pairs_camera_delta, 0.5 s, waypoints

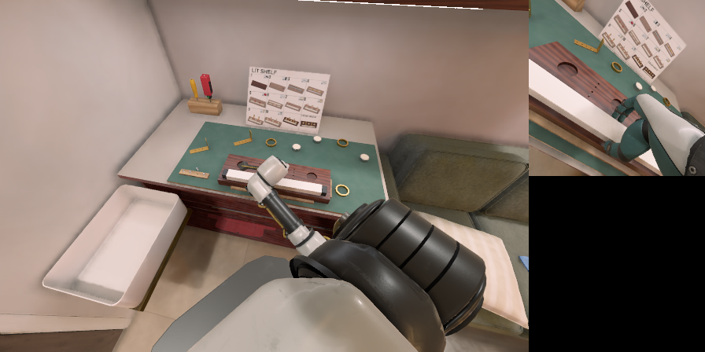R 37 15 790, 2 60 80, 20 -78 59, 43, tips 15 17 124, 24 75 125, 6 75 125, -10 43 56, -22 41 51. Base. Head -38 52. Camera 711, 0 -61 -79

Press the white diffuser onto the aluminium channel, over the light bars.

position x=+0 y=-5 z=-7 rotation rx=-0.3 ry=-0.2 rz=+0.2 grip=+3 thumb thumb_x=+0 thumb_y=-2 thumb_z=+0 index index_x=+0 index_y=+2 index_z=+0 middle middle_x=+0 middle_y=+2 middle_z=+0 ring ring_x=+0 ring_y=-2 ring_z=+7 little little_x=+1 little_y=-2 little_z=+7 | head pan=+0.1 tilt=+0.0
